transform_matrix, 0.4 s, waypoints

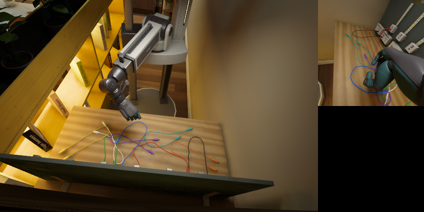R 531 -166 138, -14 18 -97, 79 62 0, 8, tips 17 29 104, 18 67 105, 7 36 87, -9 31 78, -18 32 70. Base. Camera 1011 -161 899, -57 15 -81, 12 99 9
matrix: -0.600 0.788 -0.136 0.531 0.768 0.615 0.180 -0.166 0.225 0.004 -0.974 0.138; gripper: 0.008; thumb: 0.017 0.029 0.104; index: 0.018 0.067 0.105; middle: 0.007 0.036 0.087; ring: -0.009 0.031 0.078; little: -0.018 0.032 0.070
base: 0.000 0.000 0.000

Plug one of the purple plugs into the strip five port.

matrix: -0.549 0.828 -0.118 0.530 0.809 0.561 0.173 -0.215 0.210 -0.001 -0.978 0.054; gripper: 0.007; thumb: 0.018 0.029 0.104; ring: -0.009 0.031 0.077
